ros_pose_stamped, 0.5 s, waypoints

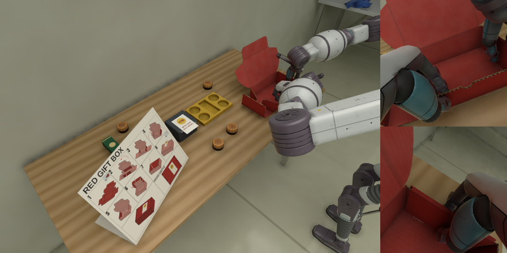R 655 -111 807, 7 14 -99, 3 -99 -14, 7, tips 20 44 151, 30 72 153, 6 71 152. L 583 65 839, 1 -27 -96, -100 3 -2, 0, tips 22 -52 151, 30 -68 153, 6 -70 153. Base. Camera 189 1099 1697, 52 -46 -72, -69 -72 -4
right_pose: {position: {x: 0.6546, y: -0.1109, z: 0.8071}, orientation: {x: -0.997, y: -0.014, z: -0.036, w: 0.070}}
right_gripper: {position: 0.0074}
right_thumb: {thumb_x: 0.0204, thumb_y: 0.0441, thumb_z: 0.1512}
right_index: {index_x: 0.0298, index_y: 0.0724, index_z: 0.1532}
right_middle: {middle_x: 0.0059, middle_y: 0.0712, middle_z: 0.1518}
left_pose: {position: {x: 0.5830, y: 0.0654, z: 0.8389}, orientation: {x: 0.688, y: -0.714, z: 0.100, w: 0.089}}
left_gripper: {position: 0.0000}
left_thumb: {thumb_x: 0.0225, thumb_y: -0.0516, thumb_z: 0.1505}
left_index: {index_x: 0.0298, index_y: -0.0683, index_z: 0.1531}
left_middle: {middle_x: 0.0055, middle_y: -0.0698, middle_z: 0.1531}
base: {forward: 0.0000, left: 0.0000, turn_left: 0.000}

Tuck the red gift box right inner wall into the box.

right_pose: {position: {x: 0.6562, y: -0.1144, z: 0.8098}, orientation: {x: -0.987, y: -0.012, z: -0.031, w: 0.155}}
right_gripper: {position: 0.0005}
right_thumb: {thumb_x: 0.0225, thumb_y: 0.0730, thumb_z: 0.1392}
right_index: {index_x: 0.0293, index_y: 0.0529, index_z: 0.1448}
right_middle: {middle_x: 0.0065, middle_y: 0.0633, middle_z: 0.1483}
left_pose: {position: {x: 0.5828, y: 0.0678, z: 0.8269}, orientation: {x: 0.690, y: -0.712, z: 0.093, w: 0.091}}
left_thumb: {thumb_x: 0.0252, thumb_y: -0.0766, thumb_z: 0.1393}
left_index: {index_x: 0.0290, index_y: -0.0499, index_z: 0.1451}
left_middle: {middle_x: 0.0060, middle_y: -0.0618, middle_z: 0.1498}
